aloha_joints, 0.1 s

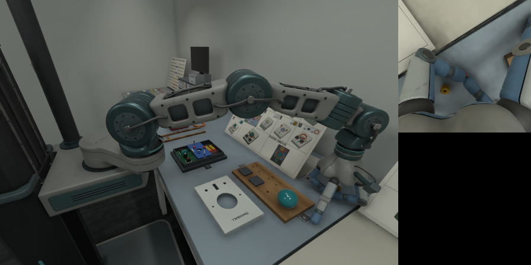R joints 53 -26 70 41 1 69 -134, 638 -380 793, 0 -1 -100, -27 96 -1, 2, tips 0 -10 128, 126 0 137, 0 10 128, -126 0 136. Torso joints 551. Base. Camera 122 -572 1224, 37 81 -45, 90 -43 -2
[0.931, -0.461, 1.213, 0.718, 0.018, 1.209, -2.333, 0.01, 0.000, -0.010, 0.128, 0.126, 0.000, 0.137, 0.000, 0.010, 0.128, -0.126, 0.000, 0.136, 0.551, 0.000, 0.000, 0.000]

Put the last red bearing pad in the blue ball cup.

[0.928, -0.456, 1.215, 0.716, 0.011, 1.211, -2.330, 0.00, 0.000, -0.009, 0.126, 0.119, 0.000, 0.143, 0.000, 0.008, 0.125, -0.119, 0.000, 0.142, 0.551, 0.000, 0.000, 0.000]
